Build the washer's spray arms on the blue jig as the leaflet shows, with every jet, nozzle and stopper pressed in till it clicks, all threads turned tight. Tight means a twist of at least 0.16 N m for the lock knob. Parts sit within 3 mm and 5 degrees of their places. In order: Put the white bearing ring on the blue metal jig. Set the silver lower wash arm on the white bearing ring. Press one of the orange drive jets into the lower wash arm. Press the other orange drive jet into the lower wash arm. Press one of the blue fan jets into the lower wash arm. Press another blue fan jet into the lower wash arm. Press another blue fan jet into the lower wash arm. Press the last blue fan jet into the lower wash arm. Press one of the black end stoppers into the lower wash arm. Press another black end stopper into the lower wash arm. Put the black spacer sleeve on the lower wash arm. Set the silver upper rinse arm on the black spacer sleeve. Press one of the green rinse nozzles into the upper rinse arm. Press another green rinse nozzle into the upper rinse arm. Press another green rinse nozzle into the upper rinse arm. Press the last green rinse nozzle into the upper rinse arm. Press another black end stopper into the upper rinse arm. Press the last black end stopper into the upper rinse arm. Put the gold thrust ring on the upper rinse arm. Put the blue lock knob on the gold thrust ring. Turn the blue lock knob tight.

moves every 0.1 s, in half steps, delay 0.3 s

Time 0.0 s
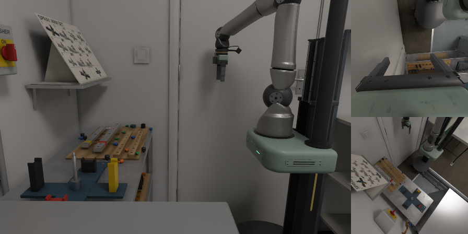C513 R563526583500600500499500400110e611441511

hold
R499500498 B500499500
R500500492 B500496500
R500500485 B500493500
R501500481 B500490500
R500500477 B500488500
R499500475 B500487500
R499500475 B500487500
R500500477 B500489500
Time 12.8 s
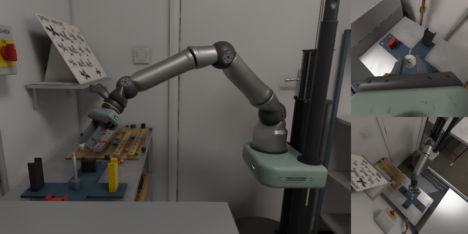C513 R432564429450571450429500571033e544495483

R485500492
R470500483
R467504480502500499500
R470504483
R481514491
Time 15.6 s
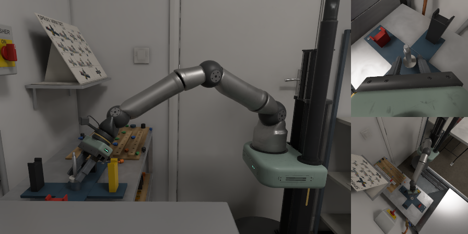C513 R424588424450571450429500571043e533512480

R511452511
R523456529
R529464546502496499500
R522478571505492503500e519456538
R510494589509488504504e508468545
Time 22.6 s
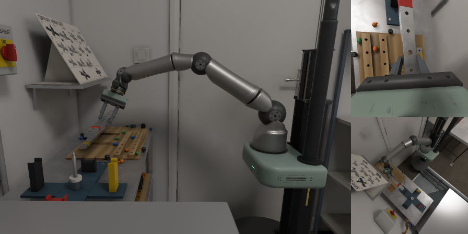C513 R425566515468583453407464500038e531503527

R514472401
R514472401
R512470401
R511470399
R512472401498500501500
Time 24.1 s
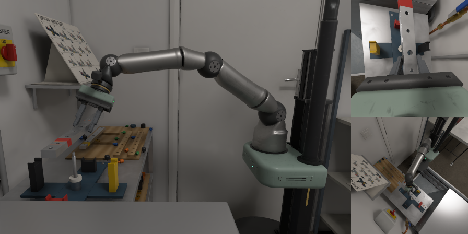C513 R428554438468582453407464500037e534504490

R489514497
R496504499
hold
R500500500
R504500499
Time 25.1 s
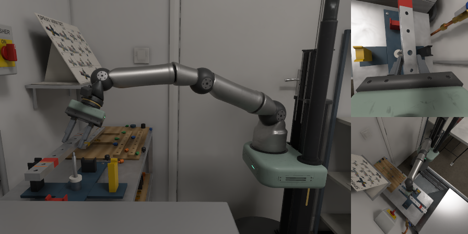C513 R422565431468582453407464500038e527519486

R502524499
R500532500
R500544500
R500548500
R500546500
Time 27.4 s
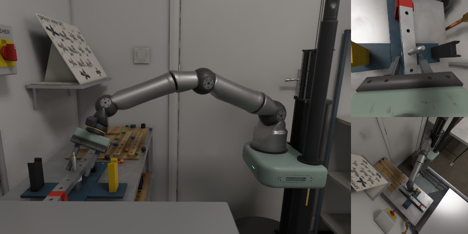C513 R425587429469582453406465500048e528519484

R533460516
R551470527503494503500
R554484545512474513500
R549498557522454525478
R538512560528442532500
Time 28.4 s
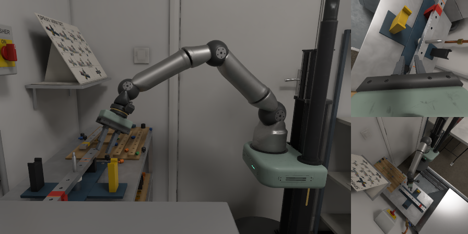C513 R441575445468584456427448455026e540493497

R513524554529434531500
R514522556531432531500
R513524554531432531500
R513524554531432529500
R513524554531432529500
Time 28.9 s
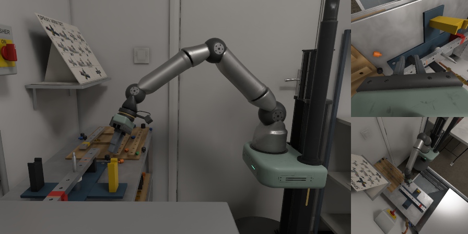C513 R445582461467586460488455412026e541490508

R512524551530434527500
R510522545527444522500
R507516533519458517500
R505508517511476509500
R502502506
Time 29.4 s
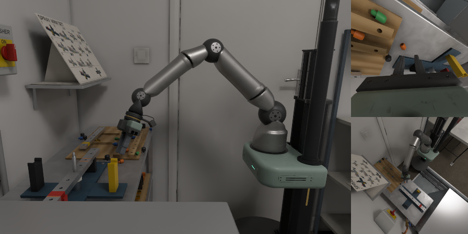C513 R449589477467588465560491421026e541490521

hold
hold
R500512500500504500500
R499526498
R501530498
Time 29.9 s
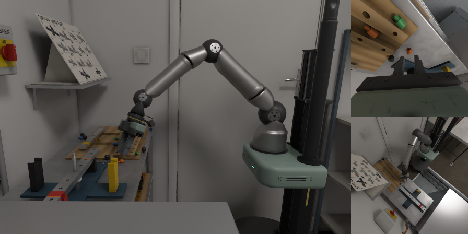C513 R450591480467588466572500430026e541490525

R502528499500502500500
R500524500
R500518500
R500508500
hold
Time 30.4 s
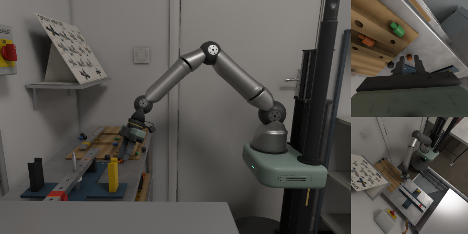C513 R450597480466588467570500429026e539492525

hold
R500500500500500500475
hold
hold
hold
hold
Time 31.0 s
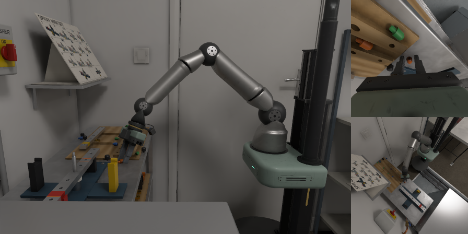C513 R450599480466588467570500429021e538494525

hold
R500476500
R499450496500498500500
R497430488502492506500
R493426475508484512500
R489432451515468523500
R480446427522452533500
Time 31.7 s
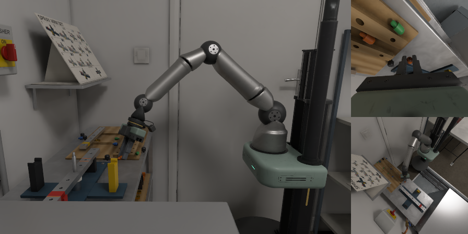C513 R450595480466588467570500429015e540491524

R474466416530444539500
R477482409533442543500
R476488407535444544500
R474490408537444544500
R474490408541446543500
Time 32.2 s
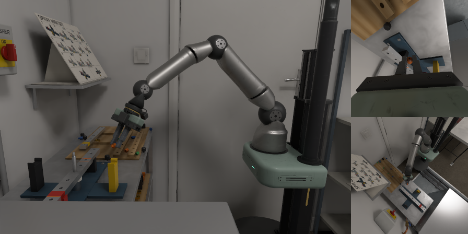C513 R446578465457584468587530460015e544487517

R475490409543448544500
R478488405545448543500
R476490407549450542500
R474490408551454542500
R474490408551456542500
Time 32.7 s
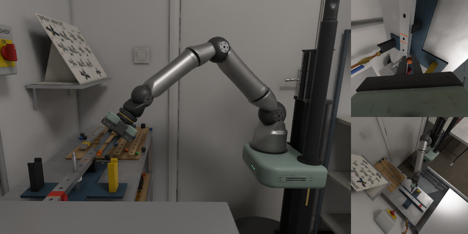C513 R439575439440574470570567524015e543490499

R474490408554458539500
R474490408557458540500
R474490408559460540500
R475492409558464538500
R476498415556468536500
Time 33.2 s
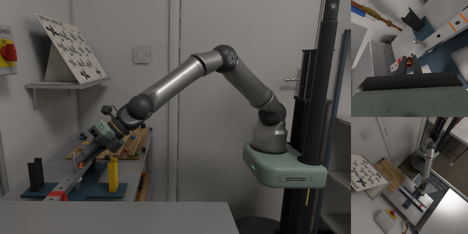C513 R433572415428563472525561575015e544500476

R480508427550474532500
R485522454533484520500
R493532481513494509500
R496520495503498503500
hold
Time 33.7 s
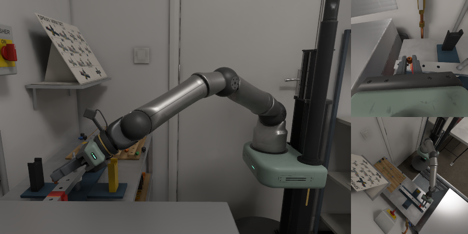C513 R426571389416549477477507597015e542520459

hold
hold
R499512502
R499522502
R498522501
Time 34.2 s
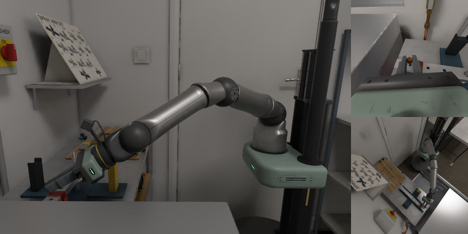C513 R425575386414547477474500597015e542526457

R500514500
R500512500502500499500
R500516500506500498500
R501520502505500496500
R501526502
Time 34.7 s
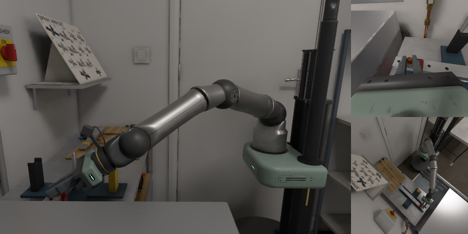C513 R425579386414546477474500597015e542527456

R501532502503500495500
R502536501
hold
hold
R501528504
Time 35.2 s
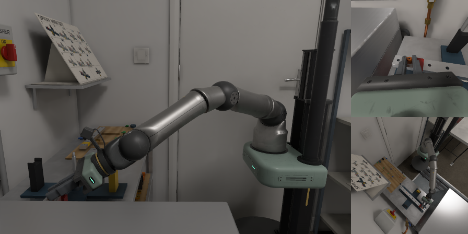C513 R425580386414547478474498597015e541529456

hold
R501520504501500496500
R501512502499500496500
R501506502497502497500
R501500502498502499510
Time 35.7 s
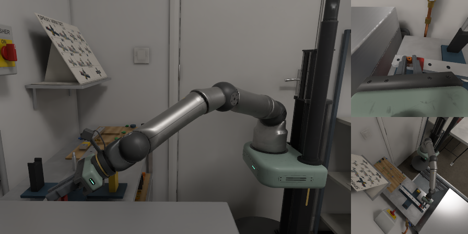C513 R425581386414547478474498597015e541530455

R501498502
hold
hold
hold
hold
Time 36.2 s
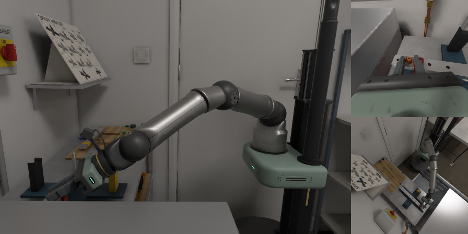C513 R425581386414547478475500597025e542528456

R500476500
R501452502498500499500
R501434510493502496500
R504432522487508491500
R511442547470522481500
R516464572455532471508
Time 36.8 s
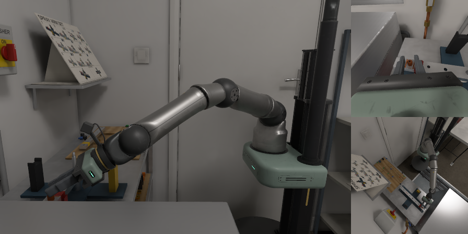C513 R425575386415547477475501597025e542525457

R518492588447540467500
R520512594445546466500
R520522594447548465500
R520524594449550465500
R519526592449554465500
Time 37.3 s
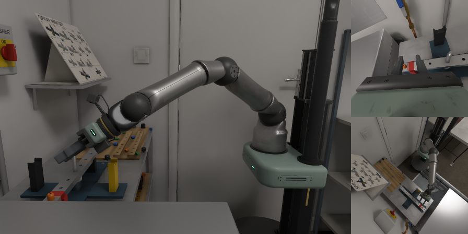C513 R428563402420556480501535594033e543507468

R519524592451556466500
R520524594455556467500
R521524596458558468500
R520526594458562470500
R519524592460564470500
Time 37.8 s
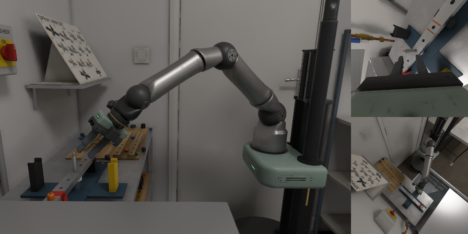C513 R434570428432572484556564552033e545495482

R520524594465564470500
R520524594467566472500
R522526594468568474500
R520524594470570473500
R520522594474572474500
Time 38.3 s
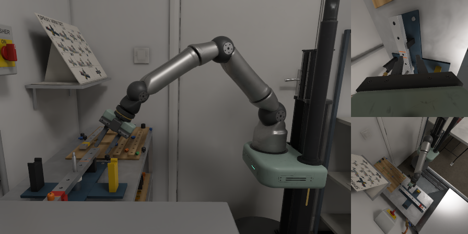C513 R438576451446583489584554490033e545489494

R519526592477572475500
R519524592479572477500
R520524594481574476500
R520522588486570479500
R516520581491564482500
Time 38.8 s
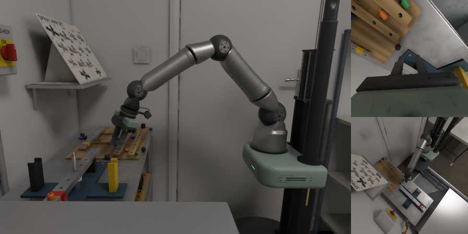C513 R445583480464593495559519421033e544488502

R513516561492552486500
R510512543495536491500
R505506524498518494500
hold
R501500502
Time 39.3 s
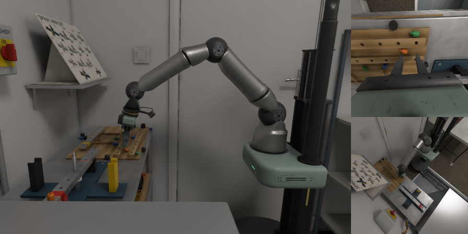C513 R449589502480598500502500400033e542490506

hold
R500502500
R498514501
R498526501
R498530501
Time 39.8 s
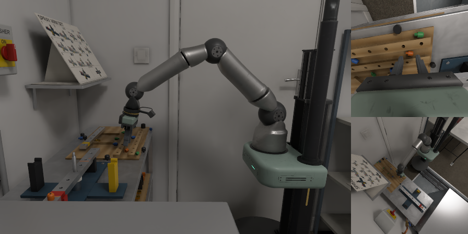C513 R450590505483599500494499400033e541491506

R500526500
R500522500
R500516500
R500510500
hold
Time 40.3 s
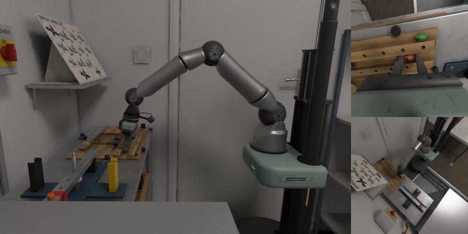C513 R450596506483599501494499400033e539493506

hold
R500500500501500502468
hold
hold
hold
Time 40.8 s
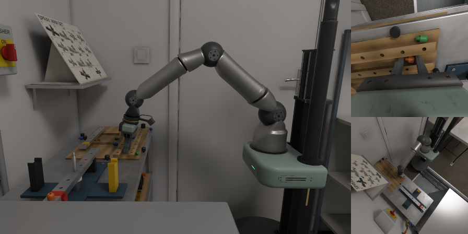C513 R450598506483598501494500400030e538494506

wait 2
R500482500
R501464496501494498500
R505462474501474498500
R509476450501450496500
R511488435501436496500
R511496426501428496500e495506495
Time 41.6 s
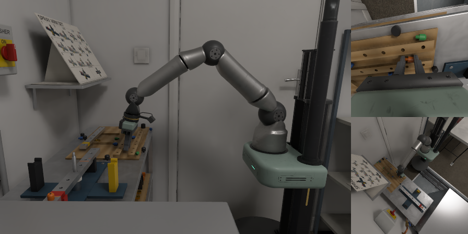C513 R450594505482598501496500400023e539492506

R510500425499426496500
R512502424498424499500
R513502426498424499500
R511502426496426501500
R510510431495432504500
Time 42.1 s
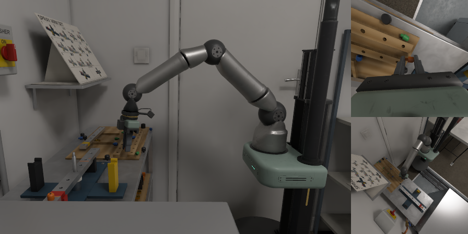C513 R453591487488599493553500415023e539492506

R511520441495442504500
R504528462496464501500
R500530485498484501500
R501518496
hold
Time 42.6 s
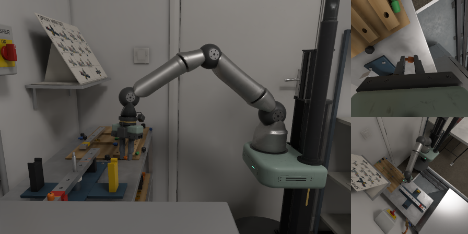C513 R456593468495599484594499467023e536497507

hold
hold
R501508502
R500512500
R500514500
R500512500
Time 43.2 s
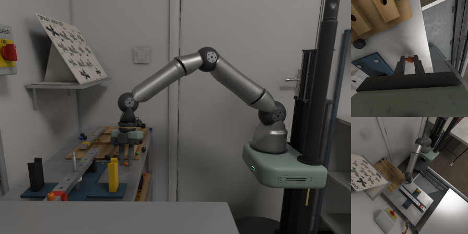C513 R456597466496598482596499474023e534499507

R500508500
hold
hold
R500502500500500500510
hold
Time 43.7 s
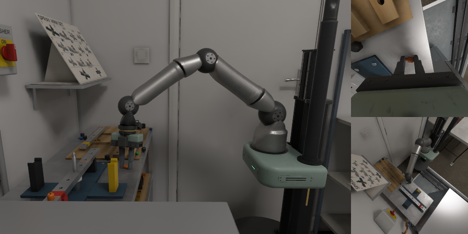C513 R456600466496598483596499473023e533500507

hold
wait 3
R498482501
R498462501503496503493
R500462500513482517500
R502476499524468533500
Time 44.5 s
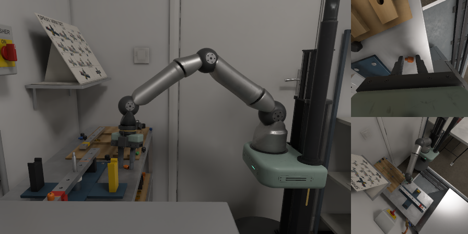C513 R456600466496598483596499474032e533500506

R502484499530460539500
R501488502535460538500
R500494500539460535500
R502494499543460534500
R500496500546462533500
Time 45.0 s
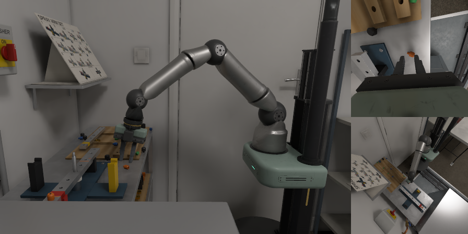C513 R456593466481598493598518491025e541491502

R500496500548466530500
R500496500551468527500
R500496500555470524500
R500496500556472522500
R500496500558476521500
